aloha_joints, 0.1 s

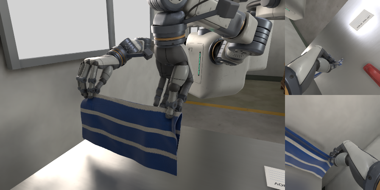R joints 95 -14 -92 50 -135 33 -124, 590 258 1068, 42 35 -84, 67 50 55, 0, tips 16 41 125, 23 52 126, 3 49 126, -13 47 121, -27 49 109. L joints 113 58 -97 52 98 -116 -146, 441 456 1067, 36 27 -89, 71 55 45, 0, tips 14 -39 125, 20 -50 126, 4 -49 125, -13 -48 122, -27 -49 109. Torso joints 549. Camera 615 790 1220, -30 -91 -29, -95 32 -2
[1.969, 1.006, -1.690, 0.906, 1.713, -2.024, -2.549, 0.00, 0.014, -0.039, 0.125, 0.020, -0.050, 0.126, 0.004, -0.049, 0.125, -0.013, -0.048, 0.122, -0.027, -0.049, 0.109, 1.650, -0.245, -1.602, 0.880, -2.354, 0.574, -2.165, 0.00, 0.016, 0.041, 0.125, 0.023, 0.052, 0.126, 0.003, 0.049, 0.126, -0.013, 0.047, 0.121, -0.027, 0.049, 0.109, 0.549]

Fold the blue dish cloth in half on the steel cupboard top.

[2.041, 0.972, -1.752, 0.862, 1.696, -1.996, -2.583, 0.00, 0.019, -0.072, 0.110, 0.019, -0.032, 0.118, 0.005, -0.042, 0.121, -0.012, -0.047, 0.122, -0.027, -0.049, 0.109, 1.647, -0.268, -1.585, 0.827, -2.465, 0.509, -2.093, 0.01, 0.019, 0.072, 0.111, 0.019, 0.035, 0.119, 0.005, 0.040, 0.121, -0.013, 0.048, 0.121, -0.028, 0.049, 0.109, 0.549]
